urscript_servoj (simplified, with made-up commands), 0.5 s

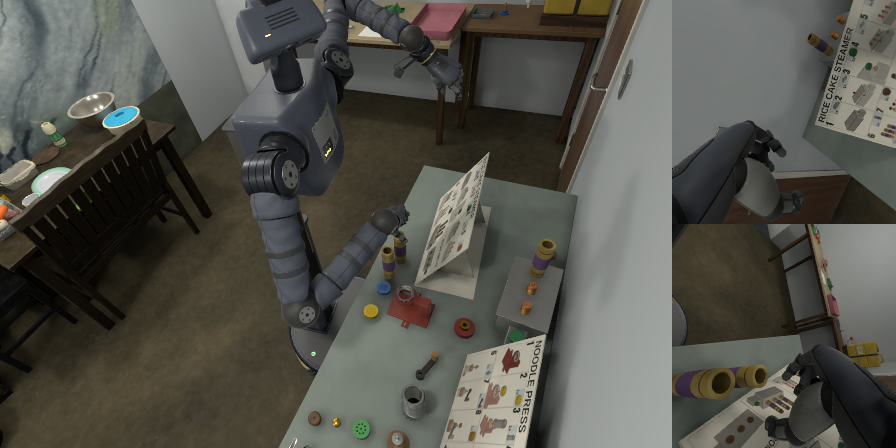R joints 12 34 -53 125 49 -63 -65, 310 -6 1001, 38 18 -90, -44 90 -1, 33, tips 14 14 124, 15 80 125, 7 44 74, -10 40 66, -21 40 59. L joints 47 110 -51 138 68 -42 7, 399 399 1241, 22 36 -91, -85 53 0, 32, tips 15 -15 124, 15 -79 126, 6 -43 74, -10 -41 66, -22 -39 59. Torso joints 908. Base. Camera 489 -782 1963, -31 60 -74, 94 29 -15
right: servoj([0.2100, 0.5899, -0.9225, 2.1871, 0.8594, -1.1030, -1.1423])
right: rq_move(167)
right: set_thumb([0.014, 0.014, 0.124])
right: set_index([0.015, 0.080, 0.125])
right: set_middle([0.007, 0.044, 0.074])
right: set_ring([-0.010, 0.040, 0.066])
right: set_little([-0.021, 0.040, 0.059])
left: servoj([0.8186, 1.9250, -0.8941, 2.4097, 1.1797, -0.7408, 0.1296])
left: rq_move(171)
left: set_thumb([0.015, -0.015, 0.124])
left: set_index([0.015, -0.079, 0.126])
left: set_middle([0.006, -0.043, 0.074])
left: set_ring([-0.010, -0.041, 0.066])
left: set_little([-0.022, -0.039, 0.059])
set_torso([0.908])
set_base([0.000, 0.000, 0.0000])

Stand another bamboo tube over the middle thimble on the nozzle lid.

right: servoj([0.2313, 0.5184, -1.0125, 2.0781, 0.8790, -1.0772, -1.2536])
right: rq_move(166)
right: set_thumb([0.015, 0.014, 0.124])
left: servoj([0.8187, 1.9268, -0.8959, 2.4091, 1.1809, -0.7376, 0.1279])
left: set_thumb([0.016, -0.015, 0.124])
left: set_middle([0.006, -0.043, 0.073])
left: set_little([-0.022, -0.039, 0.060])
